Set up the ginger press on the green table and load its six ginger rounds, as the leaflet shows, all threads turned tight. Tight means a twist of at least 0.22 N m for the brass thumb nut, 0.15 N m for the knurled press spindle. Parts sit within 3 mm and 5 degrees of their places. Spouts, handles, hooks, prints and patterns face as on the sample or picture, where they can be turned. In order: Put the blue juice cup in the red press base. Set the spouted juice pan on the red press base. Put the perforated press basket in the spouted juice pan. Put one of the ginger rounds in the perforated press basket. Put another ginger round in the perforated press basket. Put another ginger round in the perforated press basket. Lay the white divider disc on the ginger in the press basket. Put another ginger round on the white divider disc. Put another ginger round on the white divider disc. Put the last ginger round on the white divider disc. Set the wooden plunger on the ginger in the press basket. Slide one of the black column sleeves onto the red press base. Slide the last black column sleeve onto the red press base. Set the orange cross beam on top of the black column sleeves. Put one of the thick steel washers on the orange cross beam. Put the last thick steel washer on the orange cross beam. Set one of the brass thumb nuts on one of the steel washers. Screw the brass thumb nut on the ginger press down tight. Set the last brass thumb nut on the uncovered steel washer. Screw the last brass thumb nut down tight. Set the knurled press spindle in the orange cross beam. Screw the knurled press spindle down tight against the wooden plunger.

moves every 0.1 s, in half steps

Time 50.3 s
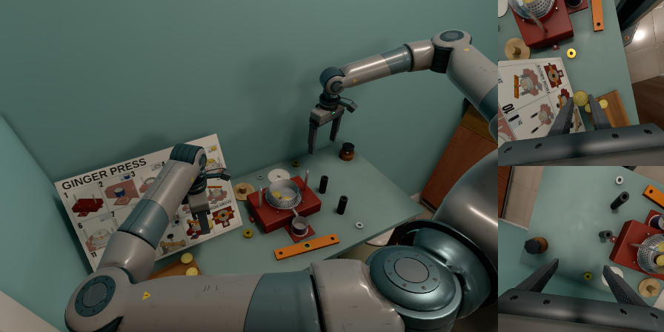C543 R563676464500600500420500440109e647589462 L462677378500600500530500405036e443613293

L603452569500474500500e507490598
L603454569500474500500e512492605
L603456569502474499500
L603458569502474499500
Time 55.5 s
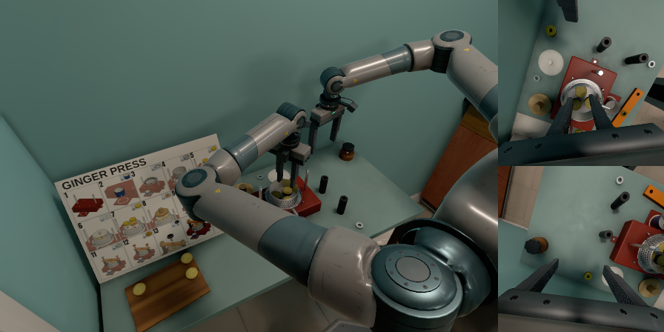C543 R563676464500600500420500440109e647589462 L525678421500600501581500442040e469620357

R461494490 L453396463e461434466
R429512485 L427424445
R404536480 L407452434500500500509
R390552477 L395478426
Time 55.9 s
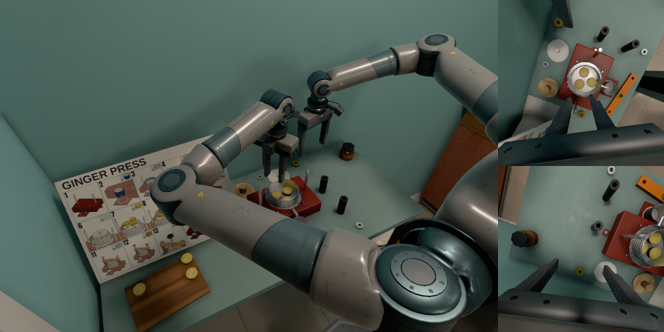C543 R551680462500600499420500440109e636591462 L511665412500600501581500442048e460611347

R387558476502500499460e381538476 L394492422
R392558476503500501460 L395496421
R397556479503500501460 L398498422
R413556483501500502460 L398502422
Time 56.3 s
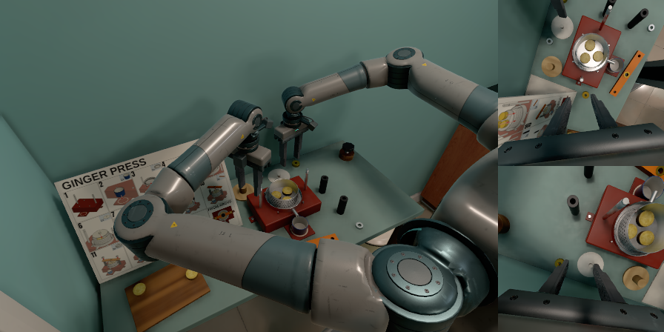C543 R531691458501600500420500440045e615598457 L492665398500600501581500442049e450610328

R432552486501500502468 L399506424
R458550491 L397510425
R479544496 L399514426
R493530499 L400520428
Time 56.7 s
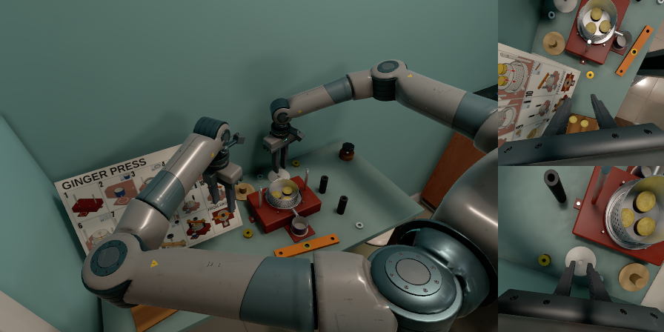C543 R523700457501600500420500440028e604605453 L472668385501600501581500442049e444610307

R500516500 L402522427
L402528427
L400532428
R504498499 L400536428e501498422
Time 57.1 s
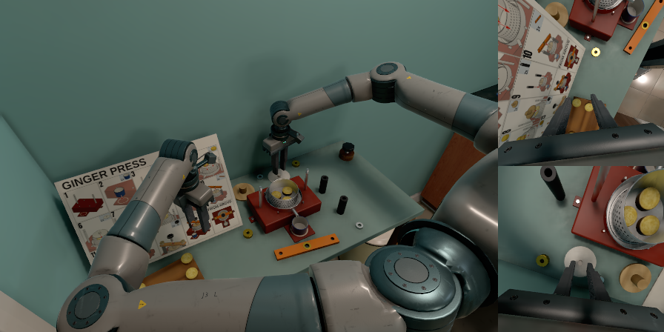C543 R522701457500600500420500440028e604607453 L454673372501600501581500442049e443611289

L403540429
L405542430
L406544432
L406546432
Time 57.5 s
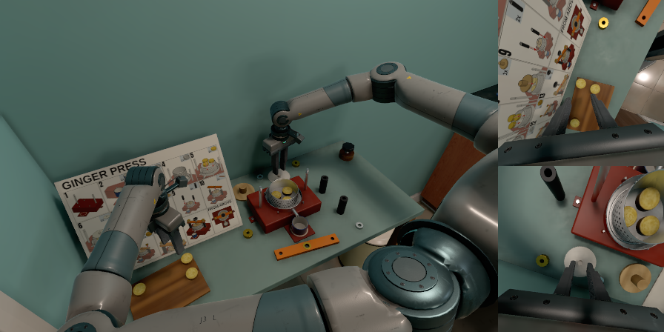C543 R522701457500600500420500440028e604607453 L436681360501600501581500442049e444611276

L406546432
L408546431
L412544436
L424544444
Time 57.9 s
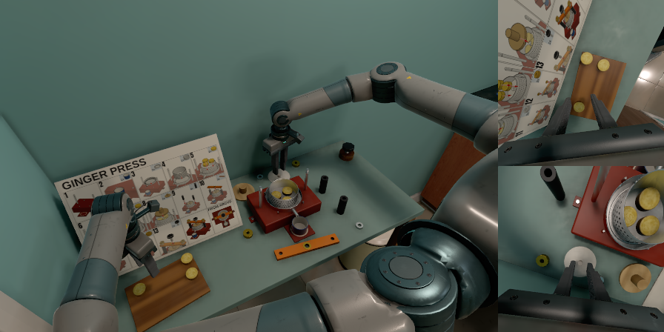C543 R522701457500600500420500440028e604607453 L419690348501600501581500442049e445612268

L442546456
L463544472
L483540483
L495528493
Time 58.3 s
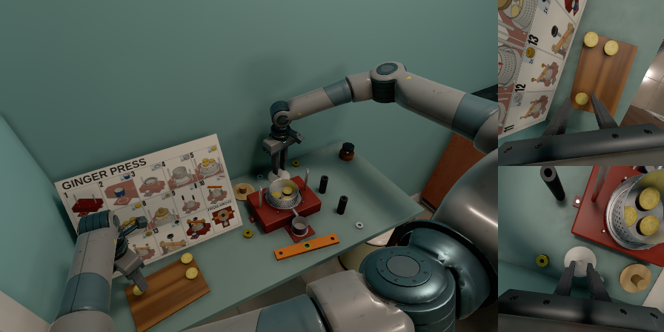C543 R522701457500600500420500440028e604607453 L412698343501600501581500442049e446614266

L501516497
hold
hold
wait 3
R504498500 L505496502
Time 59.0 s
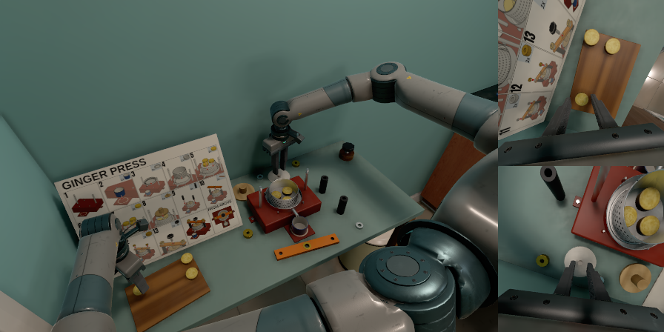C543 R522701457500600500420500440028e604607453 L411700343500600501581500442049e446615266

R507498501
L505496502
hold
L504496500
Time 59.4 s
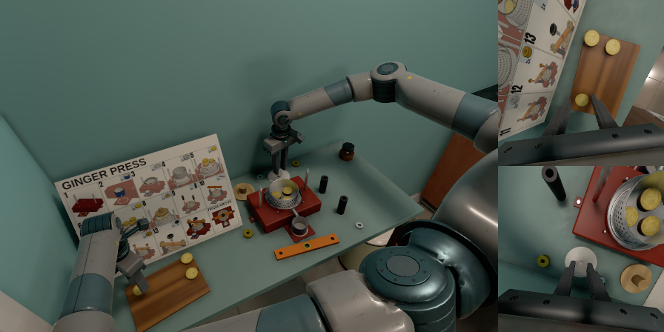C543 R523701457500600500420500440028e604607453 L412700344500600501581500442049e446615266

hold
hold
R502514499
R502530499
R502538499
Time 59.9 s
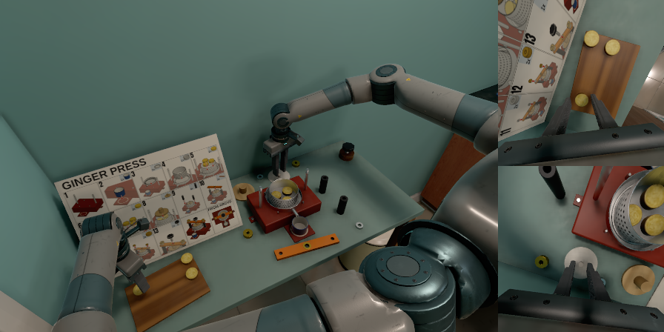C543 R523704457500600500420500440028e604608453 L412700344500600501581500442049e446615266

R502532499
R502520499
R502510499
hold
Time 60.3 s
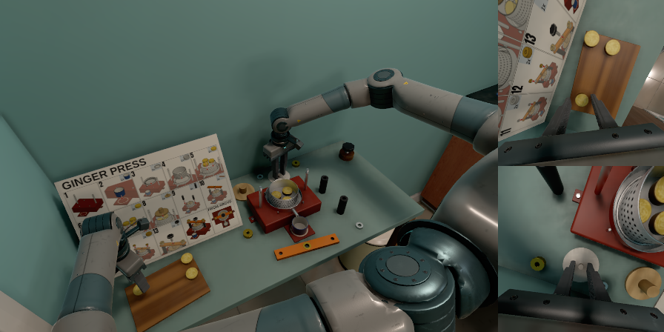C543 R523708457500600500420500440028e603611452 L412700344500600501581500442049e446615266

R504500499
hold
R504498499500500500481
hold
hold
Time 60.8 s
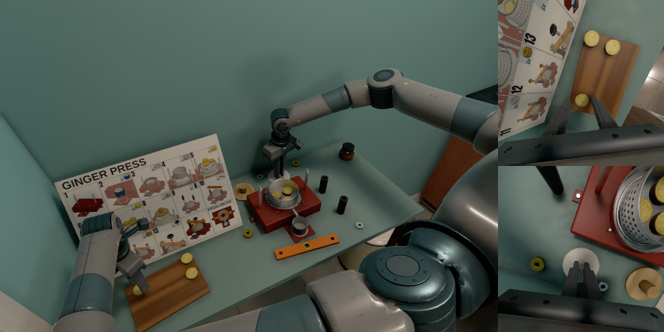C543 R523708457500600500420500440012e603611452 L412700344500600501581500442049e446615266

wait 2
R504498499500500500497
R504484499
R504456499
R504422499
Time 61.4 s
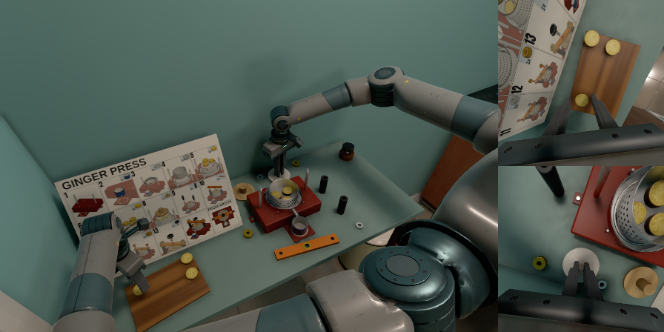C543 R523704457500600500420500440012e603610452 L412700344500600501581500442049e446615266

R502392495
R504380477
R503382454e503424501
R506402424
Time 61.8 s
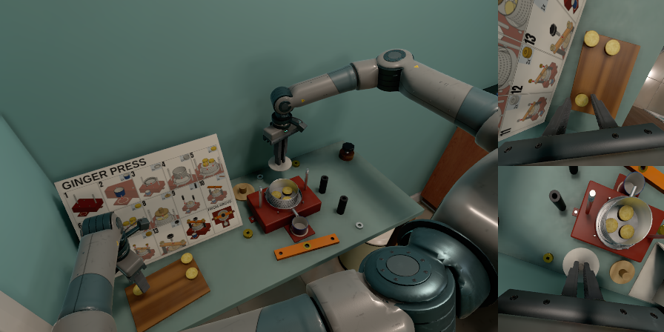C543 R523684452500600500420500440012e606598454 L412700344500600501581500442049e446615266

R507428398
R507452381
R504470376
R505482382
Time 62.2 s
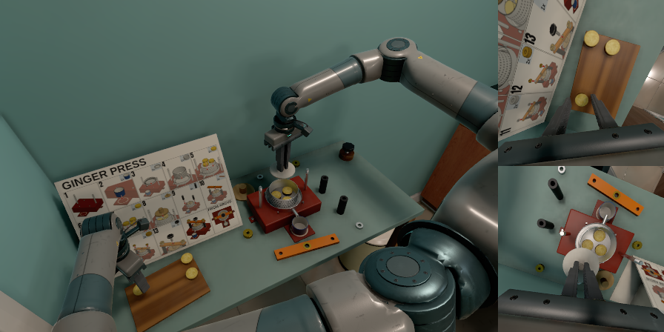C543 R523676431500600501420500440012e604589453 L412700344500600501581500442049e446615266

R506492396
R505506421
R506522450
R505528474
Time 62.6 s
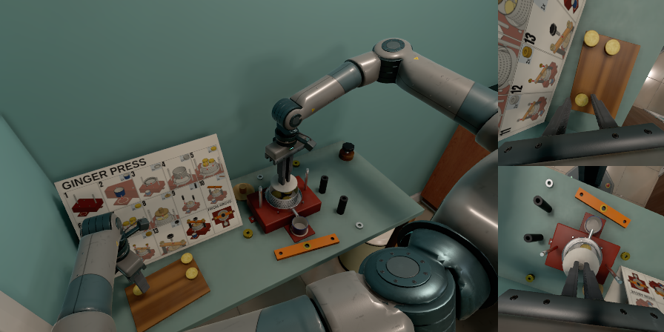C543 R523677418500600500420500440012e600588450 L412700343500600501581500442049e446615266

R504522490
R503510497
hold
hold
hold
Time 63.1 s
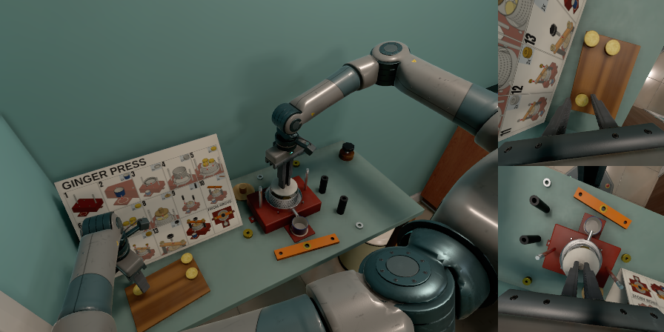C543 R523680417500600500420500440012e599590450 L412700344500600501581500442049e446615266

R502506499 L503512497
R502516499 L503526497e498504512
R502538499 L503534497498500501500
R503554501e490528496 L502528499
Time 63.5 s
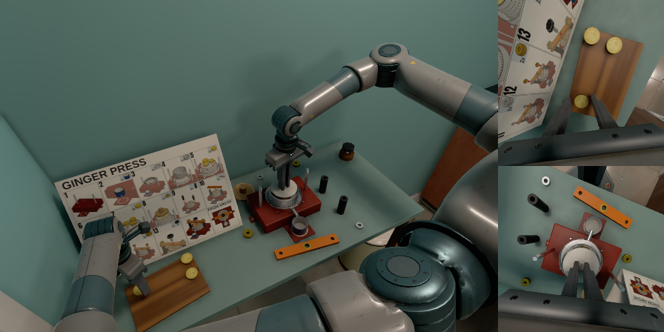C543 R523683417500600500420500440012e598592450 L412704343500600500582500442049e446615267

R503550501501500502500e490530497 L503518501
R503532501e492518497 L504510500
R504514499e492512497
R507508497e497510499
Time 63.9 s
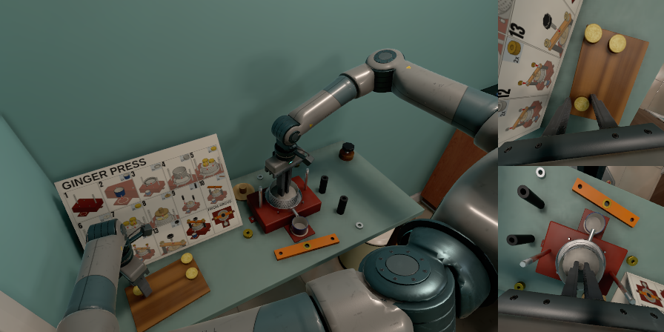C543 R523690418500600500420500440012e597596450 L412707343500600500581500442049e446616268

hold
L502496499
hold
L502498499500500500486
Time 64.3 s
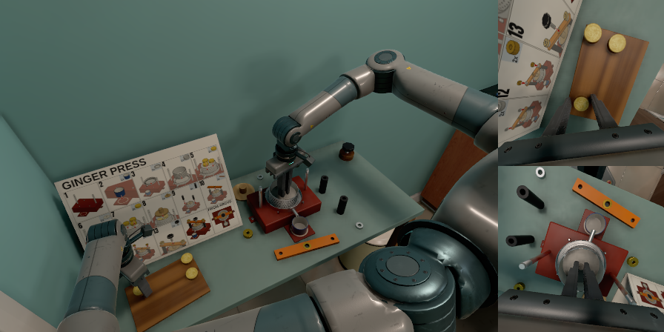C543 R523691417500600500420500440012e598596450 L412707343500600500581500442049e446616268

R502500499
hold
hold
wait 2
R504498500500500500511 L504482500
